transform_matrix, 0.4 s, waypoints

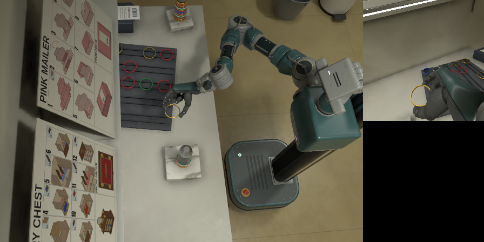R 565 -92 208, 43 61 -67, 82 -58 -1, 37, tips 15 10 124, 15 81 126, 6 44 68, -10 41 60, -21 40 55. Base. Camera 687 458 1514, -11 -36 -93, -99 10 8
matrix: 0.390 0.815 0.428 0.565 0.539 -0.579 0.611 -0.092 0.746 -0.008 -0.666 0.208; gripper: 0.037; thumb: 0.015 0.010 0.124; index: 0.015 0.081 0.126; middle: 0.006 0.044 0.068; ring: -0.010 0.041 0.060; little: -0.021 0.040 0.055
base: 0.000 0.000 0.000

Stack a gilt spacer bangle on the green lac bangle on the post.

matrix: 0.227 0.935 0.273 0.528 0.603 -0.356 0.714 0.054 0.764 0.002 -0.645 0.229; gripper: 0.022; thumb: 0.017 0.016 0.124; index: 0.016 0.075 0.125; middle: 0.006 0.044 0.067
